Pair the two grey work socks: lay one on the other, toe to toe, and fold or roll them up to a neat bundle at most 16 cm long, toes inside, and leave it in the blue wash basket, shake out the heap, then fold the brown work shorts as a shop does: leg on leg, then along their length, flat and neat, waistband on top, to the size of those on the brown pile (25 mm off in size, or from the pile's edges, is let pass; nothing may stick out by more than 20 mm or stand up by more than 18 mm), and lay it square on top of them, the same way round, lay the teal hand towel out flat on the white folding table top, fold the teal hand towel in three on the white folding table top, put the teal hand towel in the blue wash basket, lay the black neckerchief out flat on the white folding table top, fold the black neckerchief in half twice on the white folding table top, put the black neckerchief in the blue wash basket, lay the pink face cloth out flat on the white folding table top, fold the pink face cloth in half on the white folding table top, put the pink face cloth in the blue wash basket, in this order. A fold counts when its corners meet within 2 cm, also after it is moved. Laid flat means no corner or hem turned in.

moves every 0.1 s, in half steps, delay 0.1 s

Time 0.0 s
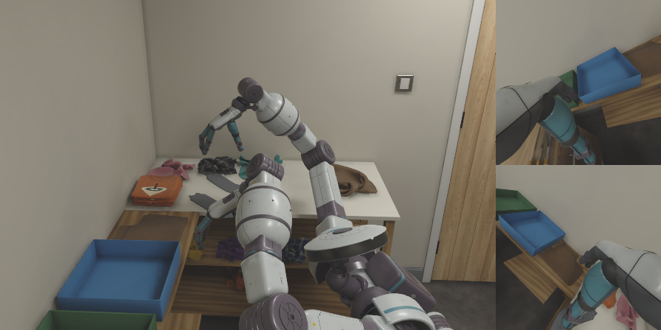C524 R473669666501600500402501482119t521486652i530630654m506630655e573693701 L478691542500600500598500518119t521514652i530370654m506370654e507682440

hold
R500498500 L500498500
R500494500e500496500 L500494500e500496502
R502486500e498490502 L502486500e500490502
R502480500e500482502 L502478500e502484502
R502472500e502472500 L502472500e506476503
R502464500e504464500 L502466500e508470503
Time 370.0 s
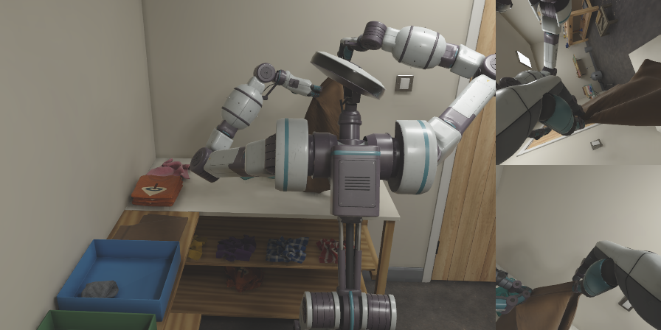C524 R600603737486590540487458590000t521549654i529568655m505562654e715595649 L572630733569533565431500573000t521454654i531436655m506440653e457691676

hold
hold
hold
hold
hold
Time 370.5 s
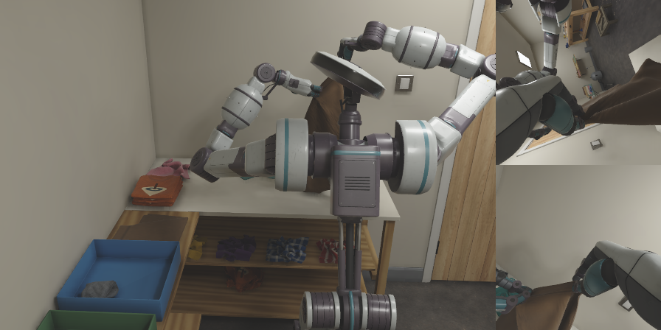C524 R600603737486590540487458590000t521549654i529568655m505562654e715595649 L572630733569533565431500573000t521454654i531436655m506440653e457691676

hold
hold
hold
hold
hold
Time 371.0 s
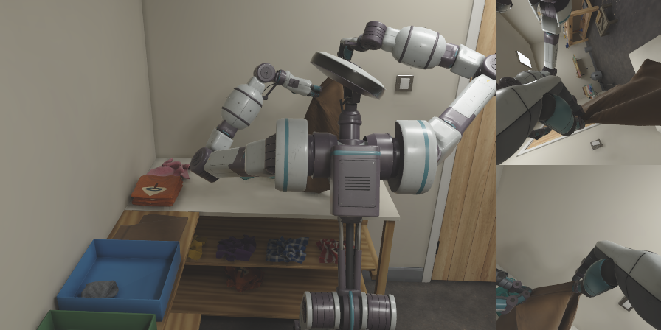C524 R600603737486590540487458590000t521549654i529568655m505562654e715595649 L572630733569533565431500573000t521454654i531436655m506440653e457691676

hold
hold
hold
hold
hold
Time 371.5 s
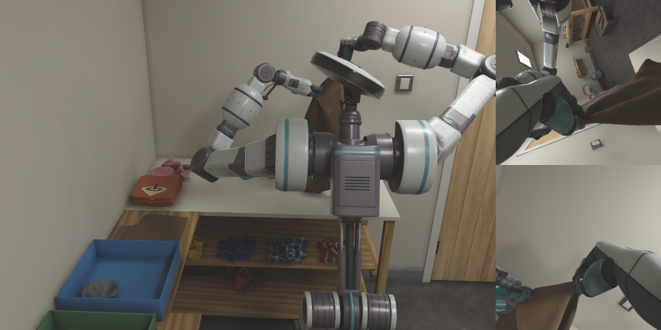C524 R600603737486590540487458590000t521549654i529568655m505562654e715595649 L572630733569533565431500573000t521454654i531436655m506440653e457691676

hold
hold
hold
hold
hold
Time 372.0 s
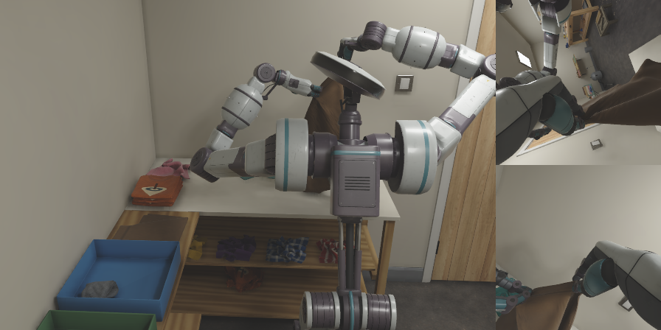C524 R600603737486590540487458590000t521549654i529568655m505562654e715595649 L572630733569533565431500573000t521454654i531436655m506440653e457691676

hold
hold
hold
hold
hold
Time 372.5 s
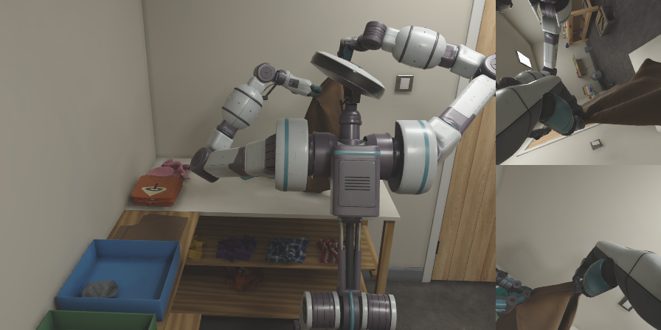C524 R600603737486590540487458590000t521549654i529568655m505562654e715595649 L572630733569533565431500573000t521454654i531436655m506440653e457691676

L498504500t504466485i497524489m501507495
L500502502t503481492i498506497m500497499
L500498502t501504498i499489500m500487500
L500496502498500502500t500519500i499480499m500473502
R502496498 L502496502t500524501i499480499m500474502
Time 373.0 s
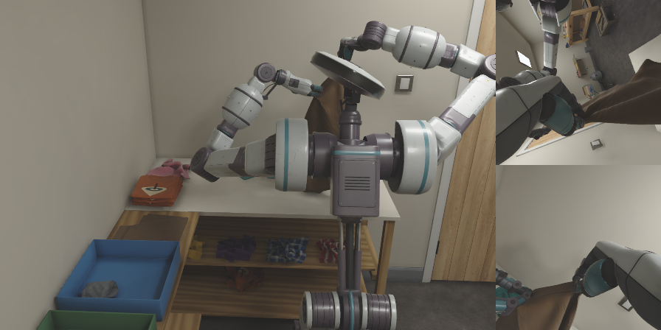C524 R600603737486590540487458590000t521549654i529568655m505563654e715595649 L572630734568534565431500573003t522453652i530428656m506432652e457690677

L504494502t500517501i500484499m500482501
L504494500t500505500i500494499m500495500
L502494500i500500499m500501500
Li500501500
hold
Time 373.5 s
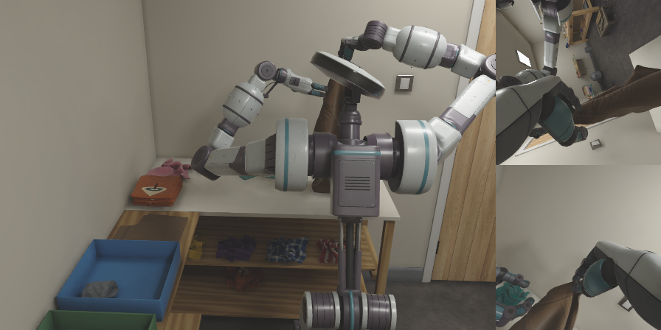C524 R601603737485590540487458590000t521549654i529568655m505563654e716595649 L573628734568535564431500573042t521473653i530411654m506411654e458689678

hold
hold
hold
R502494498500502498500 L493500491496496504500
R506488499502502496500 L482500480492492505500
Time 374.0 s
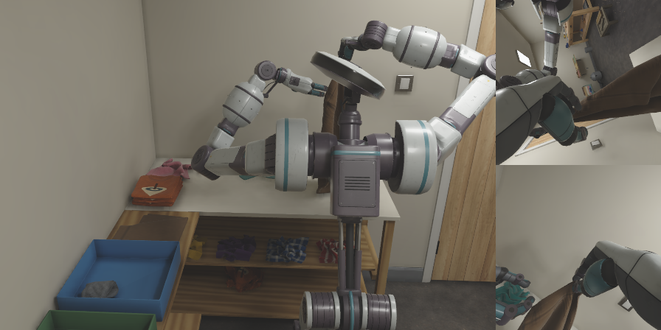C524 R601603737485590540487458590000t521549654i529568655m505563654e715595649 L573629734568535564431500573041t521473653i530411654m506412654e457689678

R508480497502504496500 L467500465489488509500
R512476495505506494500 L458502456487484513500
R512470495505506492500 L452500452482480517500e440452471
R514470495505508492500 L454502454478478516500e442446471
R514474497505508492500 L465504469475478514500e460454480
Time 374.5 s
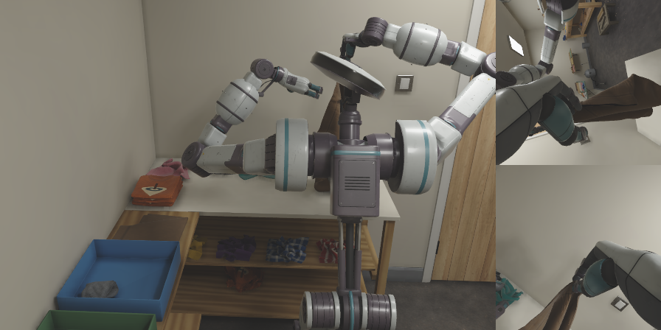C524 R604597736492590543489456589000t521549654i529568655m505563654e715591648 L563629724554550568422501562041t521473653i530411654m506412654e444679671

R512482497505506494500e496496502 L479508488473478510500
R510486499503506494500e495504510 L488510501470480503500
R510490501e495508512 L489514507468480499500
R508488501500504496500 L489514507468480497500
R507488495502504496500 L490516503468482497500
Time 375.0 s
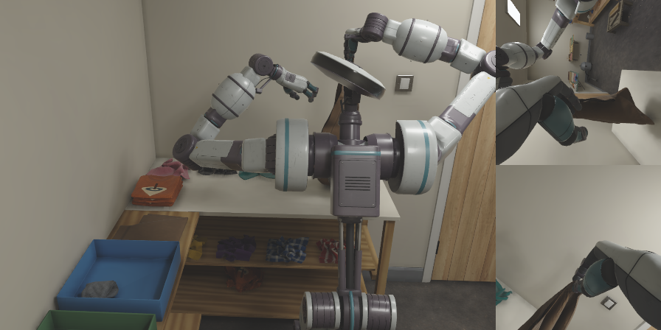C524 R607593736498589546491454589000t521549654i529568655m505563654e714591649 L557633722539569561411511545041t521473653i530411654m506412654e441673669

R505488492502506496500 L490518501468482497500
R507490493502504496500 L490520503468480497500
R506492497502504496500 L491522507468480497500
R506492497502504496500 L493524507468482497500
R504492496500504498500 L495524508468482497500
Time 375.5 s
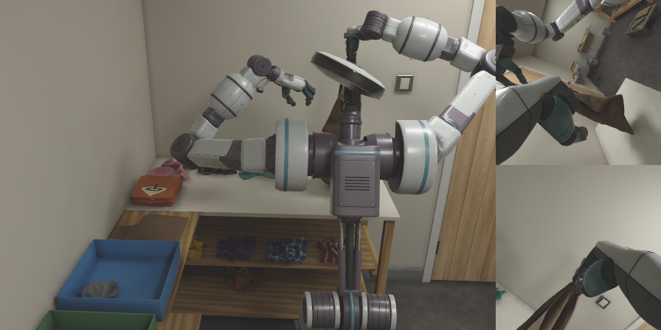C524 R609591735503588548493453588000t521549654i529568655m505563654e713589648 L554639723532583545406523524041t521473653i530411654m506412654e439673668

R504492496500504498500e497506508 L493524507470480497500
R505492494502504496500e497512514 L493526505470480497500
R507494495502506496500e495512516 L495526506468480497500
R504492496502506496500 L497526508468480497500
R504494496502504496500 L497526508468480497500
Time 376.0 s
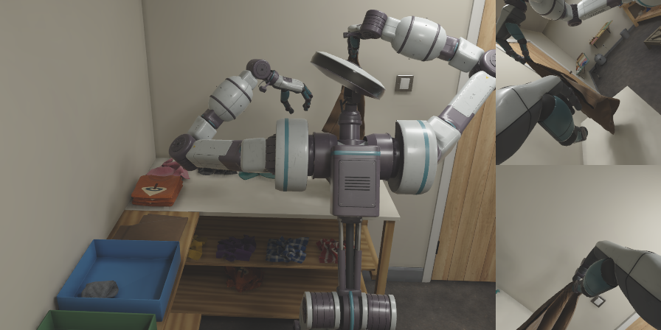C524 R610589734507587548496452588000t521549654i529568655m505563654e712591650 L553646724528593524404529500041t521473653i530411654m506412654e438673667

R504492496502504496500 L495526508470482497500
R504494496502504496500 L495524508470482497500
R502494496500504496500 L497524508468480497500
R504494496500504496500 L499524508468480497500e495498493
R504494498500504498500 L499524508470482493500
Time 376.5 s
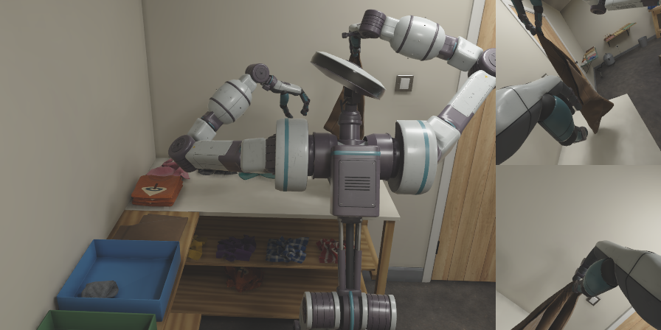C524 R612588733511586549497451587000t521549654i529568655m505563654e711589650 L552653725529596502407528475041t521473653i530411654m506412654e438674666

R504494498502504498500 L497520506471482489500
R504496498500504496500 L497522506471482485500
R504494498500504496500 L497522508473482484500
R504494498500504496500 L499522508474484480500
R504494500 L501522506474484480500
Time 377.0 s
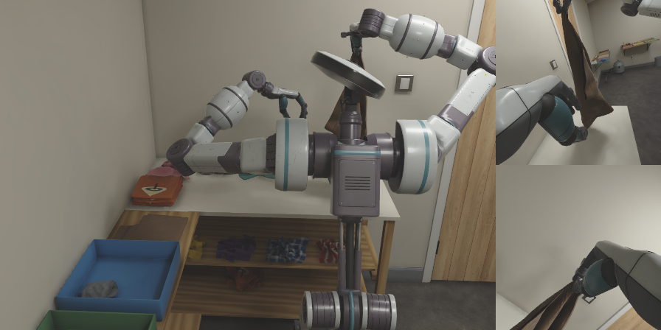C524 R613587733515586549499450587000t521549654i529568655m505563654e710588650 L552658726540590483416529454041t521473653i530411654m506412654e435679661

R504492500500504496500 L503522506476482480500
R506492499 L505522507476482480500
R504494496500504496500 L507522507474482480500
R504494498 L507522507474482480500
R504494500500504498500 L509522507474482480500
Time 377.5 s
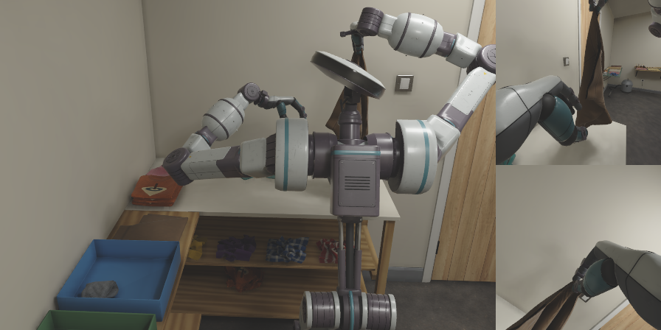C524 R614586733519585549500450587000t521549654i529568655m505563654e709586650 L554663727559575471431530435041t521473653i530411654m506412654e433685654

R504494500500504498500 L511522507474484478500e490520473
R504496498500504496500 L513522507474484478500e492520475
R504496498500504496500 L513522507476482480500
R502496498500504496500 L513522507476482480500
R502494498 L515520507474482480500
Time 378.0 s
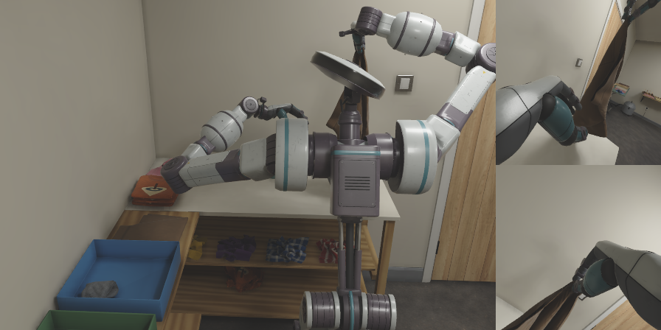C524 R616585733523585548502450587000t521549654i529568655m505563654e708585650 L558668730577555466447524419041t521473653i530411654m506412654e431691648

R502496498500502496500 L515522507474482480500
R504496498500504496500 L518522506474482480500
L518520506478484482500
R502496500500502498500 L516514503479486484500
R502496500500502498500 L512512503485490487500
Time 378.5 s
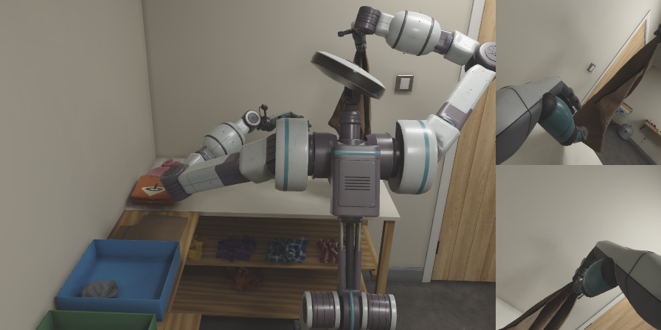C524 R617584733526584548502450587000t521549654i529568655m505563654e707584650 L562672732589533469463513408041t521473653i530411654m506412654e431696643

R502498500500502498500 L508508503489492491500
hold
L502500500
R500498498
hold
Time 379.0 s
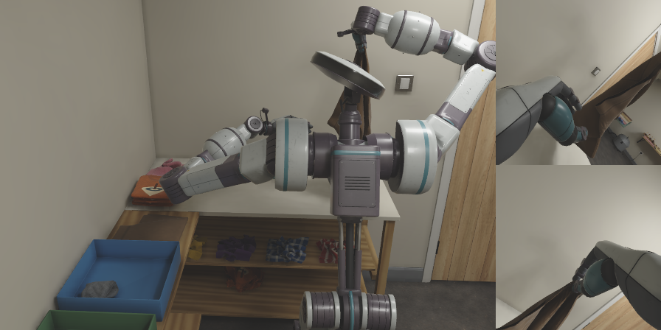C524 R617584733528584548503450587000t521549654i529568655m505563654e707583650 L564673732592526471468508406041t521473653i530411654m506412654e431696642

hold
hold
hold
hold
hold
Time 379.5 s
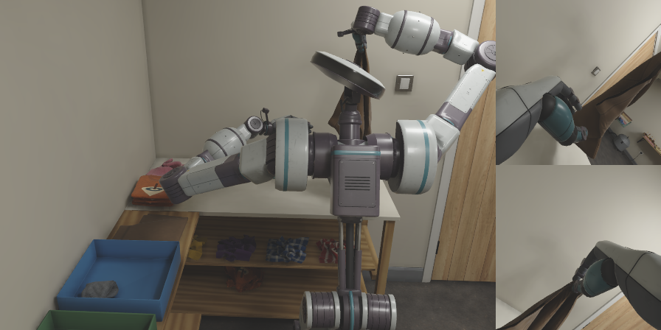C524 R617584733528584548503450587000t521549654i529568655m505563654e707583650 L564673732592526471468508406041t521473653i530411654m506412654e431696642

hold
hold
hold
hold
hold
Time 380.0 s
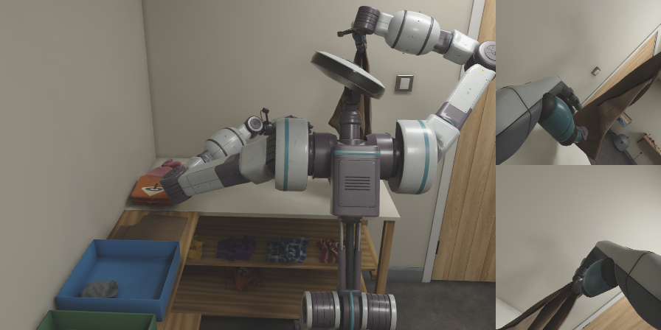C524 R617584733528584548503450587000t521549654i529568655m505563654e707583650 L564673732592526471468508406041t521473653i530411654m506412654e431696642

hold
hold
hold
hold
hold
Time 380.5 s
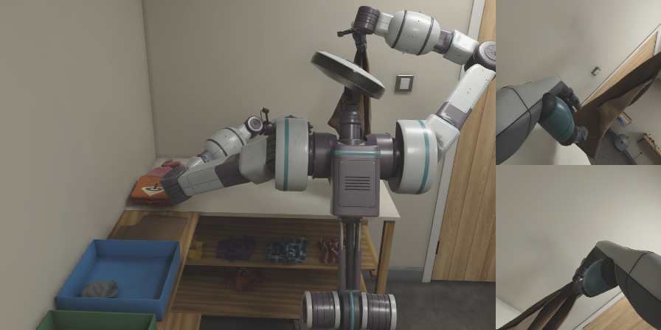C524 R617584733528584548503450587000t521549654i529568655m505563654e707583650 L564673732592526471468508406041t521473653i530411654m506412654e431696642

hold
hold
hold
L504494504498502502500
L509486513498504504500
L516474522495506506500
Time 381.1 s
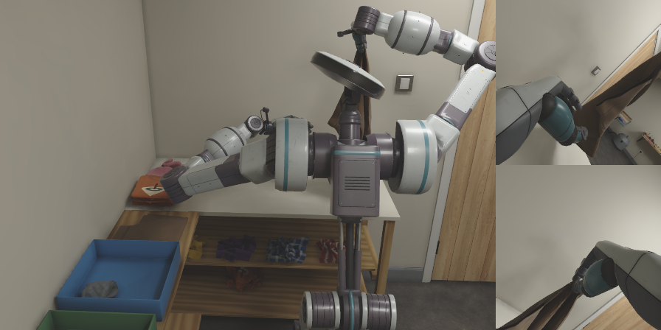C524 R617584733528583548503450586000t521549654i529568655m505563654e707583650 L565672733591527469467507406041t521473653i530411654m506412654e432696644

L522470526493508507500
L528466527493512509500
L530464527493512511500
L532466525491512513500
L532470521491512513500
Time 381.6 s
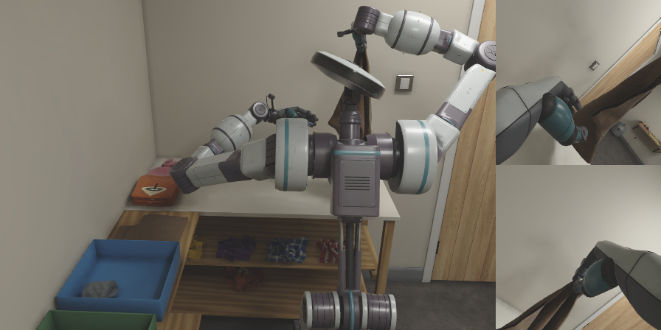C524 R617584733528584548503450587000t521549654i529568655m505563654e707583650 L572664739585532459457497410041t521473653i530411654m506412654e441691660

L533476515491514513500
L531478513491514513500e535470553
L531484509491512511500e534470549
L532488507493512511500
L532494503493510511500
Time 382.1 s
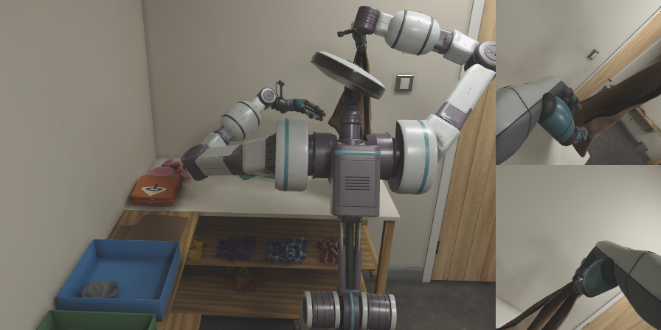C524 R617584733528584547503450587000t521549654i529568655m505563654e707584650 L580659742576536446448485416041t521473653i530411654m506412654e450685674

L532494501493508509500
L531500493
L531506487500502502500
L528512478
L528514474
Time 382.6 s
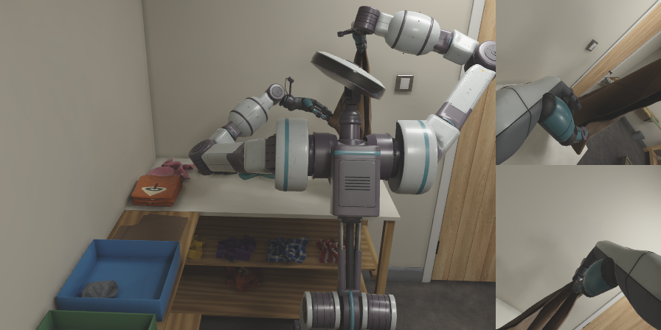C524 R617584733528584548503450587000t521549654i529568655m505563654e707583650 L588660739572538442445480419041t521473653i530411654m506412654e456684679

L527516472
L522518474
L518516478
L512512483
L507504491
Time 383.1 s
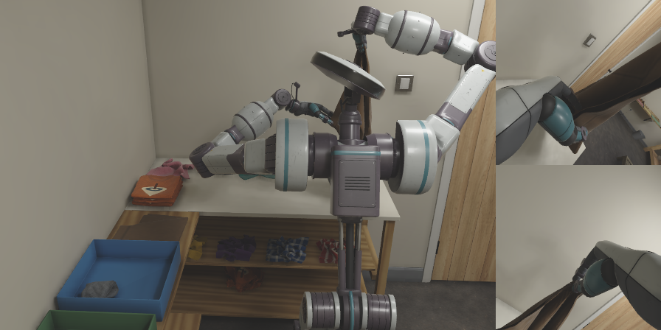C524 R617584733528584548503450587000t521549654i529568655m505563654e707583650 L593664733572538442445480419041t521473653i530411654m506412654e456686678

hold
L500500500
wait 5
Lt500498500i500503500m500503500
Lt500496500i500505500m500505500
hold
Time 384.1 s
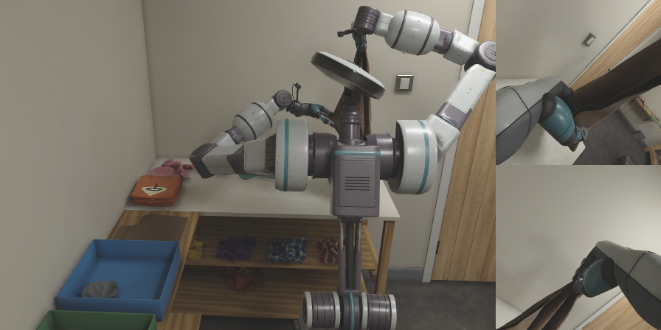C524 R617584733528584548503450587000t521549654i529568655m505563654e707583650 L593664733572538442445480419038t522472653i530413654m506413654e456687678

Lt500496500i500505500m500505500
Lt500497500i500505500m500505500
Lt500497500i500505500m500505500
Lt500496500i500505500m500505500
Li500505500m500505500
